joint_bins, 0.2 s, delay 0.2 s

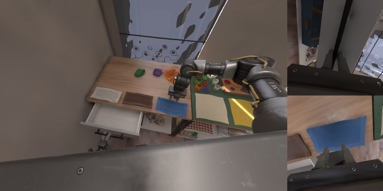R joints 74 37 -100 99 -73 -16 172, 478 -264 842, 0 0 -100, -37 -93 0, 37. L joints -26 1 12 73 -29 15 76, 319 245 629, 87 -27 -41, 39 -12 91, 16. Torso joints 808. Base. Head -6 57. Camera 120 -8 1490, 54 -5 -84, -10 -99 0

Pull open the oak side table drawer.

128 128 128 128 128 128 128 87 124 129 129 129 127 131 128 1 128 128 128 128 128 128
